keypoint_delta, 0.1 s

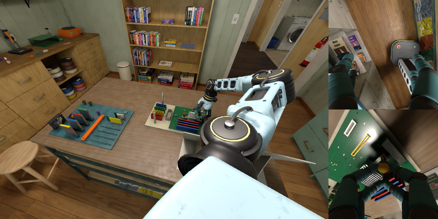R 226 586 540, -19 98 -11, 52 0 -85, 19, tips 19 -17 130, 19 19 131, -19 6 127, -19 -6 127. L -409 428 -232, 0 100 0, 58 0 82, 112, tips 19 66 131, 19 -66 131, -19 -66 131, -19 66 131. Base. Head -55 44. Camera 660, 0 70 72, 100 0 0

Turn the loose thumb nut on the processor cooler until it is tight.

R501500492513499523469499542t500513495i500480492m500493497r500508496 L500500499500500501500500501 B500500500
